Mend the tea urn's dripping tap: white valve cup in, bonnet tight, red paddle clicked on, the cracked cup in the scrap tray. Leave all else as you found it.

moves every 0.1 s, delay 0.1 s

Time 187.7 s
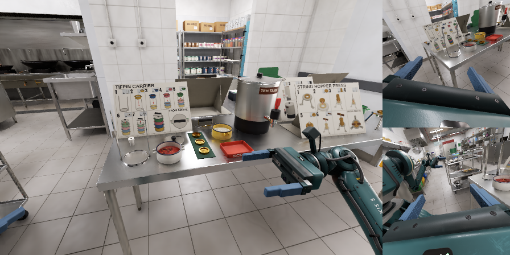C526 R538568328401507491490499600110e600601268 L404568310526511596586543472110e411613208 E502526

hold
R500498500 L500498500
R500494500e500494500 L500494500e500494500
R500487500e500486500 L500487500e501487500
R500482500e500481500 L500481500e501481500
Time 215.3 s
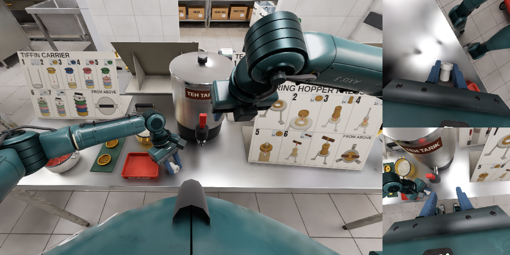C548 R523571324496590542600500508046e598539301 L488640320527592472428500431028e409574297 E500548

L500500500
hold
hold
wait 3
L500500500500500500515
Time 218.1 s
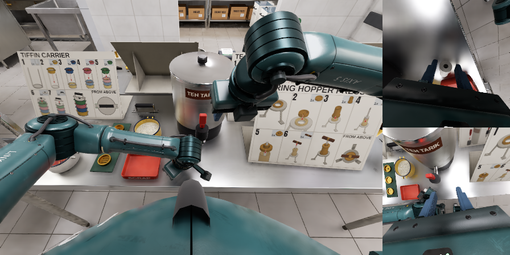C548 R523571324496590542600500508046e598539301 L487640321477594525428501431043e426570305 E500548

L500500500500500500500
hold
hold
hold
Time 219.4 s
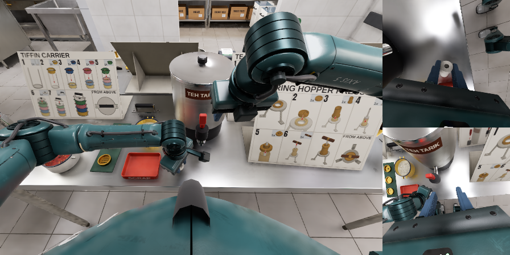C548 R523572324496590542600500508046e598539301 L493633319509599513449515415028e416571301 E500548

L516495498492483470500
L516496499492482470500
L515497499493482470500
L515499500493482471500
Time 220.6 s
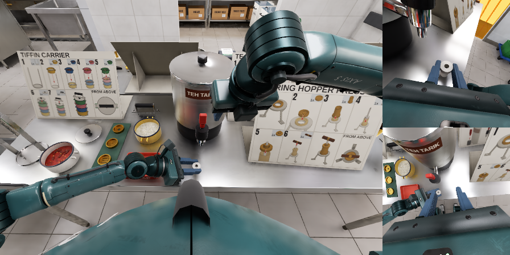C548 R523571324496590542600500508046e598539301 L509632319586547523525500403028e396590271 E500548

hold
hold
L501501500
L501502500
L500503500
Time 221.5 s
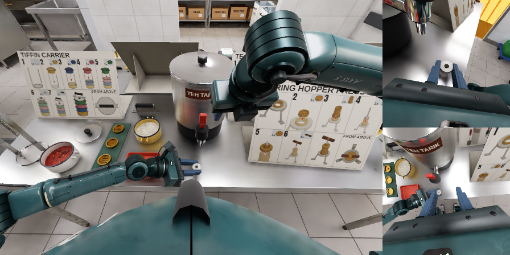C548 R523571324496590542600500508046e598539302 L509634319586546523525501403028e397591271 E500548

hold
hold
hold
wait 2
R497501503 L500500499500500500519
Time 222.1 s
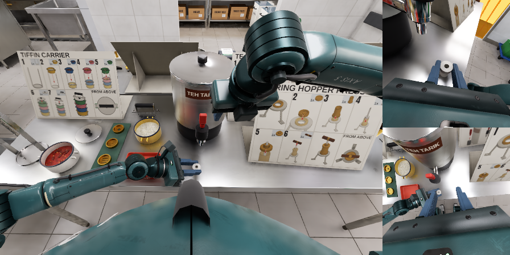C548 R523571324496590542600500508046e598539301 L509634319585547523525500403028e397591271 E500548

R492503507500501500500
R486506514499503500500
R481508519498504500500 L499499500
R478509521498504500500 L497495500
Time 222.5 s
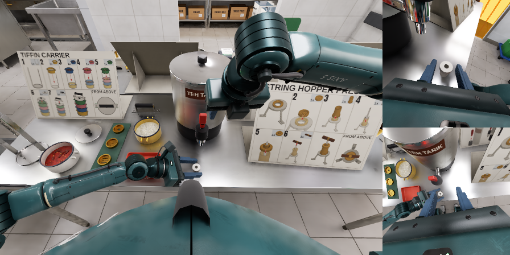C548 R520573327497591542600500506046e594540304 L509634319585547523525500403047e397591271 E500548

R479509520499504500500 L494488499
R484506515500503500500 L490477497
R490504509500502500500 L487469496502502501518
R496502504500501500500 L487472496511508506500
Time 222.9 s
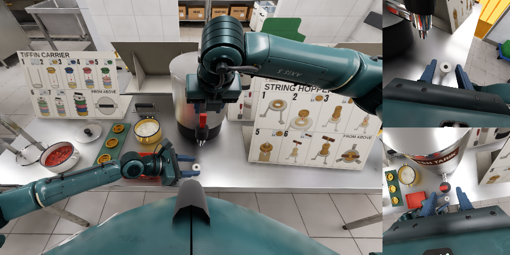C548 R511576335500592540600500500046e585541308 L507628318585547523525500403047e394589270 E500548

L489478496522516512500
L491484495529522517500
L492487495533526519500e493477515
L492489494533528519500e494476515
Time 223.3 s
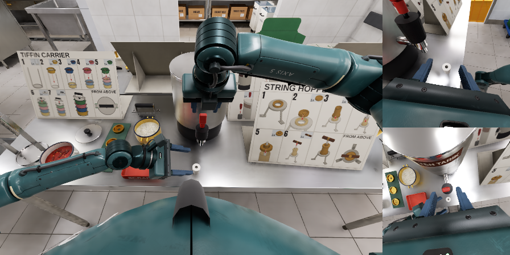C548 R510577336500592540600500499046e583541309 L501618316582554520502532405065e388580273 E500548

L491490494532528519500e495478513
L490489494531529519500
L489489493530530519500
L488488493529531519500
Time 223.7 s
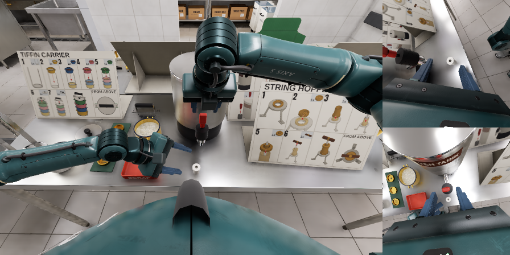C548 R510577336500592540600500499046e583541309 L497613314572567518452566443065e386570279 E500548

L486488495528533519500
L485488496527534519500
L485487497526534520500e498475509
L484487498524534520500e500474509
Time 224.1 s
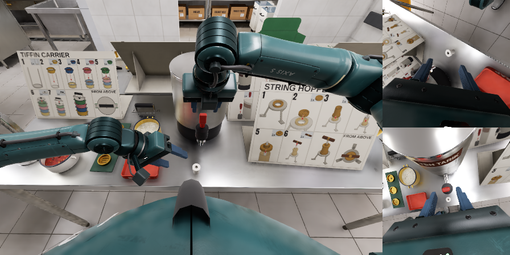C548 R510577336500592540600500499046e583541309 L491608311560578518420560506065e384561282 E500548

L483486500523535521500
L481486502522536521500
L481485505520536521500
L480484507519536523500
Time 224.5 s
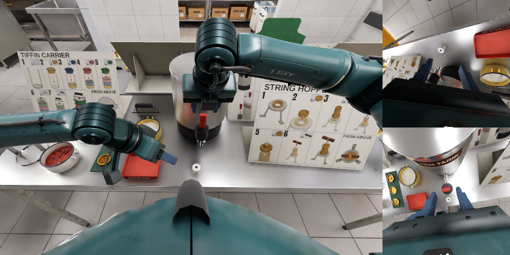C548 R510577336500592540600500499046e583541309 L483602311544587521427521565065e384550285 E500548

L480483508517537523500
Re501500500 L479482511515538524500e502475504
Re501500500 L478482513514537524500e502475503
L478482513512535523500
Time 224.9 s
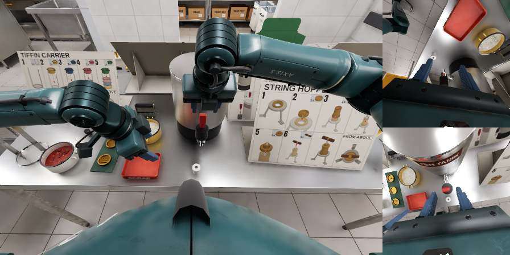C548 R510577336500592540600500499046e583542309 L473595315526593526475480595065e384541287 E500548

L480484512509531522500
L486488509506522516500
L492493505504514510500
L496496503
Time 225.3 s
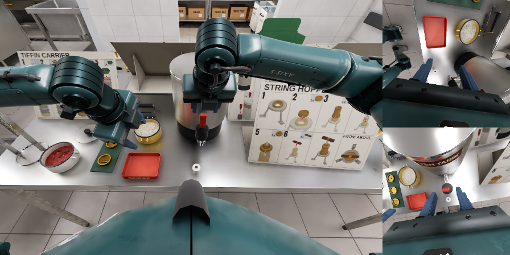C548 R510577336500592540600500499046e583541309 L465588320511594532523466591065e385533287 E500548

hold
L500500500500500500500
hold
R500500501500500500491
R499503503500502500500
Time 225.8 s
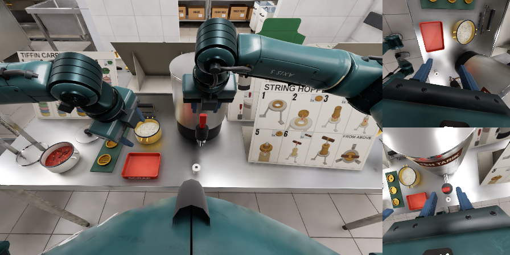C548 R510577336500592540600500499046e583541309 L464587321508594533533466588065e385533287 E500548

R499507505500504500500
R499514506500504500500
R499519506500504500500
R499521504500503500500
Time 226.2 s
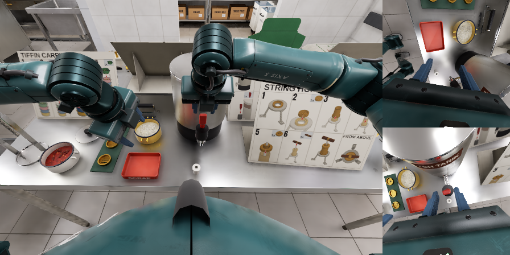C548 R510580338502592540600500495037e582543309 L464587321508594533533466588065e385533287 E500548

R499520501
R500516499
R500511499
R500506500
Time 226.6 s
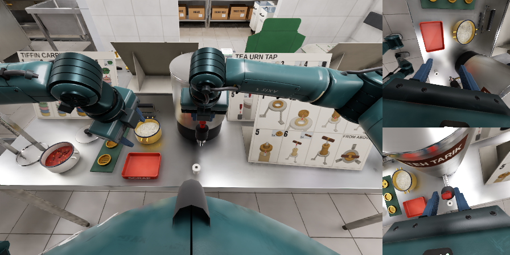C548 R509589339503592540600500492037e582547309 L464587321508594533533466588065e385533287 E500548

hold
hold
R500500500500500500473
hold
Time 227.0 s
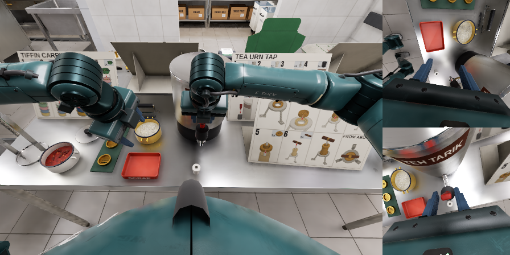C548 R509590339503592540600500492037e582548309 L464587321508594533533466588065e385533287 E500548

hold
hold
hold
hold
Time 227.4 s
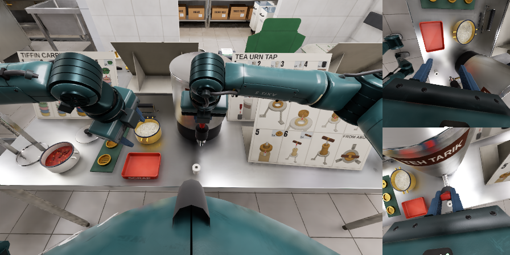C548 R509590339503592540600500492021e582548309 L464587321508594533533466588065e385533287 E500548

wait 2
R500496500
R500491500 L501500501
R500485500 L506500502499500500500
R502482499 L513501503497500501500
R511482495500497500500 L525503507494500502500
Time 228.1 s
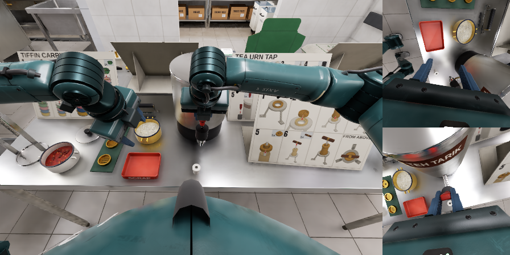C548 R509587339503592540600500492021e582546309 L465587322508594533533466588065e386533288 E500548

R523485489499494500500 L536504511492500502500
R535493483499491500500 L544504513491500502500e545495533
R542502479500488500500 L548503513490500502500
R542511478500487500500 L549503513490500502500
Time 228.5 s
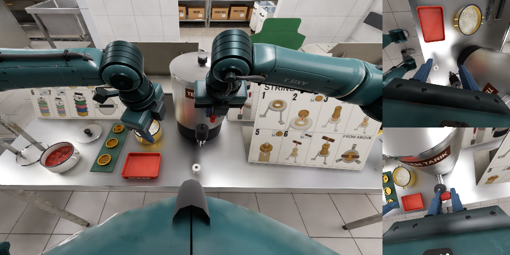C548 R519580335500592539600500501021e593544305 L479589326505597522534478591065e402531301 E500548

R539519479499487500500 L548504514490501501500
R531531484499491500500e539511465 L544504513490500501500
R522541489499496500500e527513472 L538503511492500502500
R512547493 L528502508494500501500
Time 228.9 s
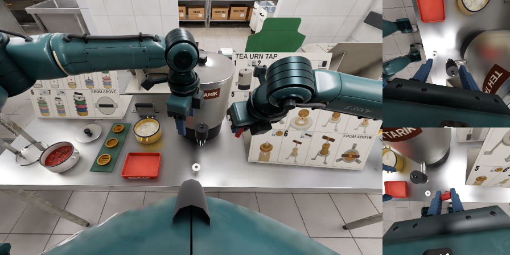C548 R536589326492592539598500519021e613548289 L500590332501600506535494594065e425532311 E500548

R504550497 L517501505497500500500
R500551499 L507501503
R499550500 L501500501500500500500
R499546500 L500500500
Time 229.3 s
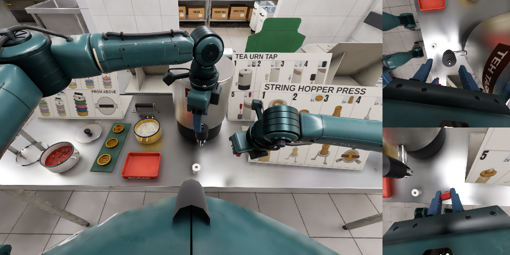C548 R539611324493592538598499520021e616557284 L509591334500600500535500594065e436534313 E500548

R500541500501500501500e497515496
R500530499
R500518499
R500508500
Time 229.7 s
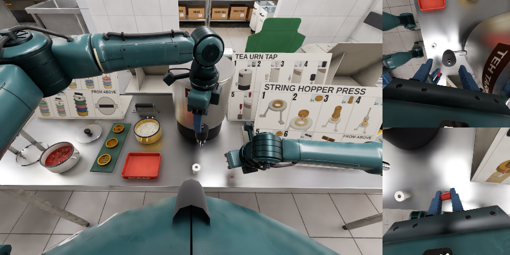C548 R539630324492592539598500520021e614565282 L509591334500600500535500594065e436534313 E500548

hold
hold
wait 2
R500503500 L501506502500504500500
R500507500 L502514503500508500492
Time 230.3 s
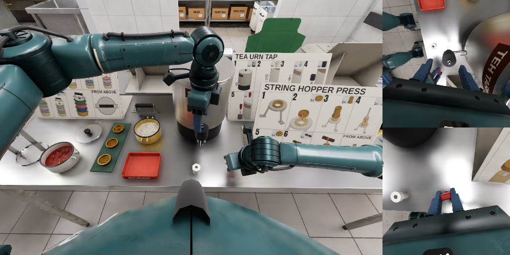C548 R539632324492592539598500520021e614566282 L509591334500600500535500594065e436534313 E500548

R500509500 L503523503500514500500
R500508500 L503528504500519500500
R500505500 L502528503500523500500
R500502500500500500517 L501525502500525500500e503509500
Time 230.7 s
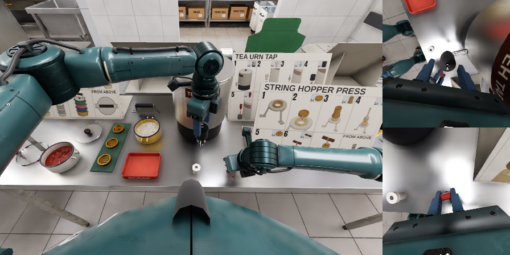C548 R539635324492592539598500520021e613567282 L510598335500600500550500587057e438539313 E500548

L500518502501520499500e500505500
L499511501501513499500e499505500
L499505500500506500500
R500499499 L500501500500502500477
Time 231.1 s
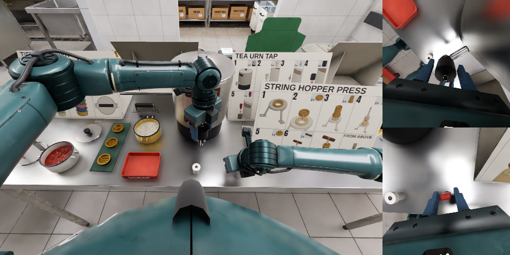C548 R539635324492592539598500520038e613567282 L510608336500600500576500565057e438542313 E500548

R500495499
R501488499
R501478498
R502469497 L500500500500498500500
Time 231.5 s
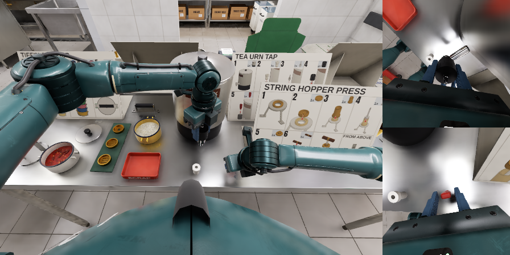C548 R539633324492592539598500520038e614567281 L510609336500600500577500563041e438543313 E500548

R505461496 L500500500500488500500
R509457497500501500500e509477498 L500500500500475500500
R515457499500505500500 L501500500500462500490
R521459501500508500500 L501499500500452501500
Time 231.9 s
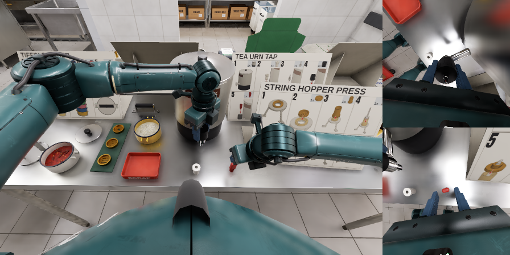C548 R541616323492592539598500519038e618559281 L510609336500600500564500577041e438543313 E500548

R525461502501509500500 L501499501499447500500e500498500
R527463503501509499500 L501499501499447500500
R525467503501508499500 L501500501499447501500
R521472503501507500500 L501500501499447500500
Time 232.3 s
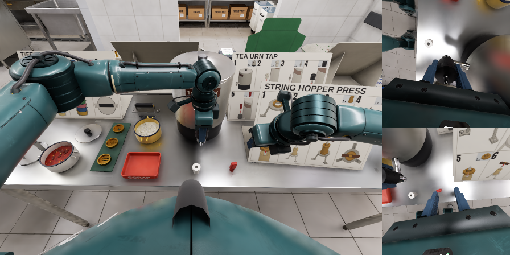C548 R550600323496591541600500508038e624549275 L510608336500600501503499600041e438543313 E500548

R515480502500505500500 L501500501499447500500e501499500
R509488502500503500500 L501500501499447500500
R505495501 L501500502499447500500
L500499502499447500500
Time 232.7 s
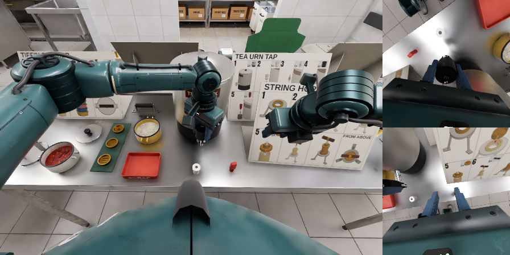C548 R558589323500591542600500499038e627545270 L510609336500600501429499571041e438543313 E500548

L500500502499447500500e501500500
L500500502499447499500
L500500502499447499500
L500500502499450499500e499500500
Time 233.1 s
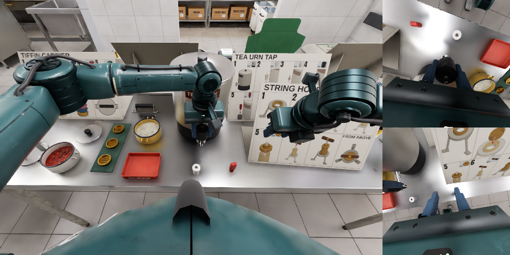C548 R559588324501591542600500498038e627545270 L511609336499600501401500487041e439544313 E500548

L500500502499469499500
hold
L499500502
hold
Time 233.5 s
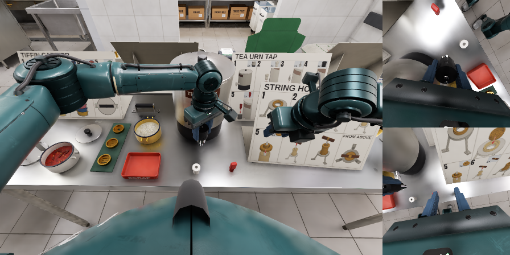C548 R559588323501591542600500498038e627545270 L511609336499600501418500443041e439544313 E500548

L500500500500500500500
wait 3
L499500501500503500510
L499500502499509499500
L499500502499528499500
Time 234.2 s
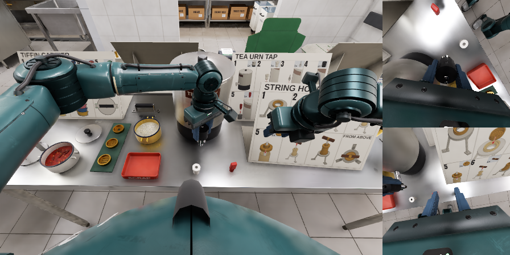C548 R559588323501591542600500498038e627545269 L511609336499600501417500445042e439544313 E500548

L500500500500546499500
L500500499501554500500e499496500
L500500500501556500500
L501500500500556500500
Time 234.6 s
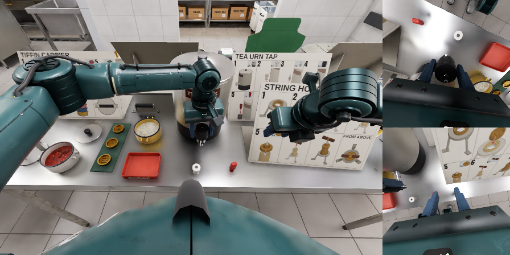C548 R559588323501591542600500498038e627545269 L510608336500600500400500491051e438543313 E500548

L500500500500556500500
L500500500500556500500e501498500
L500500500500555500500
L501500500500555500500
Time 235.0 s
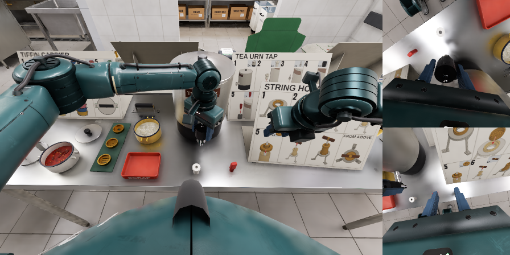C548 R559588323501591542600500498038e627545269 L510609336500600500436500577051e438544313 E500548

L500500500500556500500e500498500
L500500500501556499500
L500500500501556499500
L500500500500556500500e501499500
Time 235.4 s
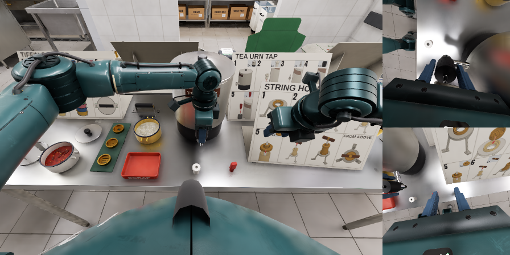C548 R559588323501591542600500498038e627545269 L511608336500600500506500600051e438543313 E500548

L500500500500551500483
L500500500500529500500
L499500500500502500500
L500499501500474500500
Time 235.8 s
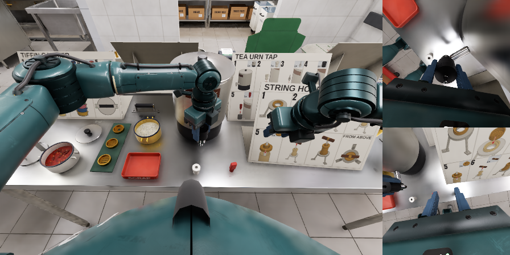C548 R559588323501591542600500498038e627545269 L510609336500600500575500566041e438543313 E500548

L500499501500453500500e499497500
L500499501500445500500
L500499501500444501490
L500499501500444501500
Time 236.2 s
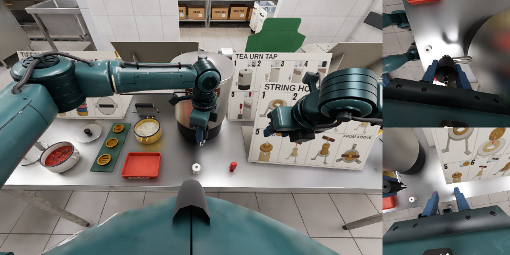C548 R559588323501591542600500498038e627545269 L510608336500600500526500597041e438543313 E500548

L500499501500443500500e500500500
L500499501499443500500
L500499501499444501500e501497500
L500499501499444500500
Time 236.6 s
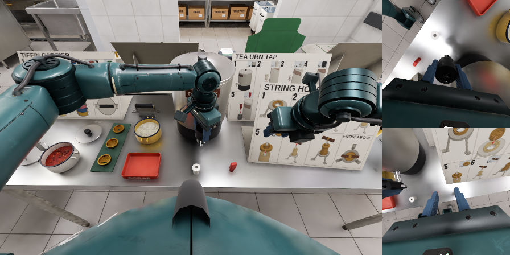C548 R559588323501591542600500498038e627545269 L511609336500600501453500588041e438544313 E500548

R500500501 L500499501499443500500
L500499501499443500500
L500499501499444500500e501500500
L500499501499444500500
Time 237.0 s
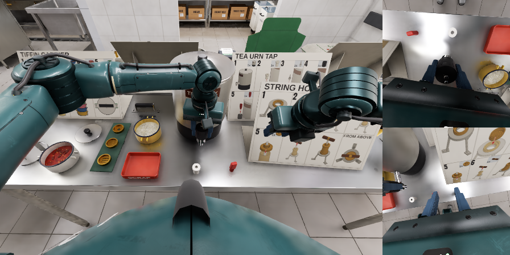C548 R559588324501591542600500498038e627545270 L511608336500600501401500511041e438544313 E500548

L500499501499448500510e501500500
L499499501499470500500
L499500501499497500500
L500501500499525500500
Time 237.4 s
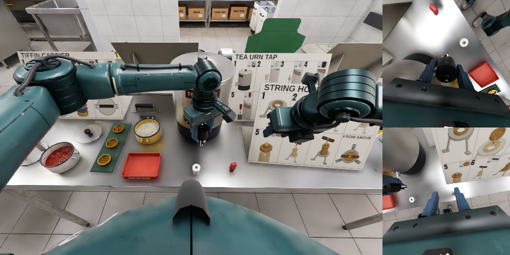C548 R559588324501591542600500498038e627545270 L511608336500600501415500448049e438544313 E500548

L501500499500547499500e499499500
L500500499500555499500
L499500500500555500500
L500500500500556500500e500498500
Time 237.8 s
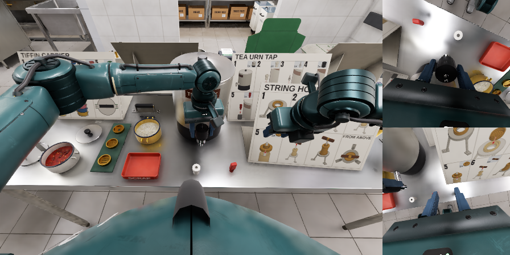C548 R559588324501591542600500498038e627545270 L510609336500600500400500502051e438544313 E500548

L501500500500556500500
L501500500500556500500
L500500500501556500500e500498500
L500500500501556500500
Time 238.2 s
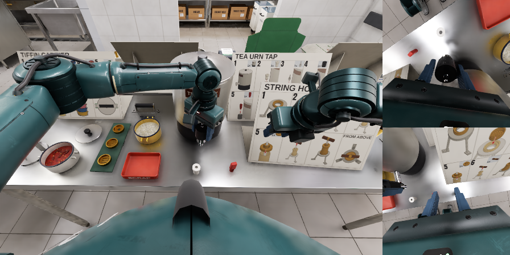C548 R559588324501591542600500498038e627545270 L511608336500600500436500577051e439544313 E500548

L500500500500555500500
L500500500500555500500e500499500
L500500500500556499500
L500500500500556499500
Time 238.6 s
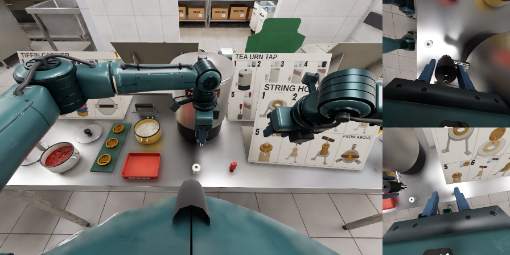C548 R559588324501591542600500498038e627545269 L511608336500600500516500599051e439543313 E500548

L500500500500551500482e500496500
L500500500500529500500
L500499501501502500500
L499500500500474500500
